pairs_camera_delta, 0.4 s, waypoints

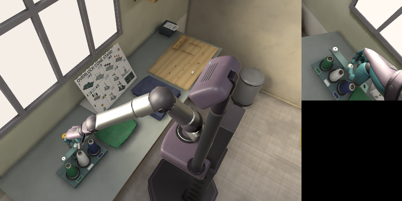R -381 226 1251, -7 65 76, -98 -19 7, 5, tips 19 32 107, 19 60 108, 6 45 63, -10 43 56, -22 42 51. Base. Camera 1363, 1 -61 -79

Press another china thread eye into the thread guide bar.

position x=+1 y=+2 z=+4 grip=-5 thumb thumb_x=+1 thumb_y=+8 thumb_z=-4 index index_x=+1 index_y=-9 index_z=-4 middle middle_x=+0 middle_y=+0 middle_z=+0 ring ring_x=+0 ring_y=+0 ring_z=+0 little little_x=+0 little_y=+0 little_z=+0 | base forward=+0 left=+0 turn_left=+0.0
